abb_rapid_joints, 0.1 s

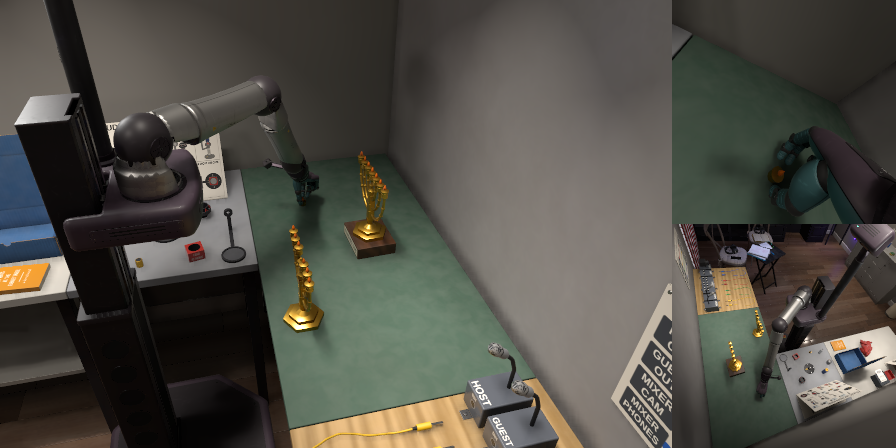R joints -39 92 14 56 -18 -3 -7, 476 501 30, 0 0 -100, 51 86 0, 36, tips 15 21 124, 24 72 125, 7 73 125, -10 40 66, -21 39 60. Torso joints 884. Base. Camera 205 -1036 1024, 20 79 -58, 97 -24 0
MoveAbsJ [-39.4,92.0,13.9,56.0,-17.6,-2.6,-7.1], vmax, fine, tool0;
g_MoveTo 36.3;
Set_thumb [14.5,21.1,124.0];
Set_index [23.9,72.1,125.4];
Set_middle [6.5,72.7,125.0];
Set_ring [-9.9,40.2,65.9];
Set_little [-21.5,39.4,59.9];
Set_torso [883.6];
Set_base [0.0,0.0,0.0];

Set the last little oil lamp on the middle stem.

MoveAbsJ [-39.5,94.2,14.3,53.7,-18.0,-2.6,-7.4], vmax, fine, tool0;
g_MoveTo 36.1;
Set_thumb [14.7,21.8,124.1];
Set_ring [-9.9,40.3,65.5];
Set_little [-21.3,39.4,59.9];
